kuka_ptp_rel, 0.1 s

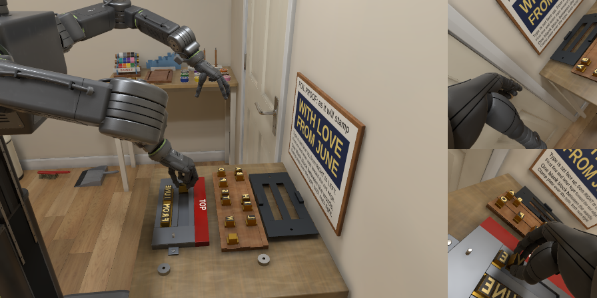R joints 84 18 -122 116 32 -77 120, 427 -18 50, 0 1 -100, 100 -3 0, 15, tips 12 24 104, 20 51 105, 5 52 105, -9 35 47, -18 35 43. L joints 113 66 -122 113 70 -45 42, 529 265 213, 0 0 -100, -97 26 0, 81, tips 13 10 103, 18 -89 104, 3 -90 105, -11 -90 102, -24 -88 86. Torso joints 856. Base. Camera 462 -766 555, 9 88 -47, 99 -11 0

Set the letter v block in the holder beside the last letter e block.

R: PTP_REL {A1 -0.50, A2 -0.10, A3 -0.17, A4 -0.44, A5 -0.47, A6 0.16, A7 0.07}
R: GRIP(0.5)
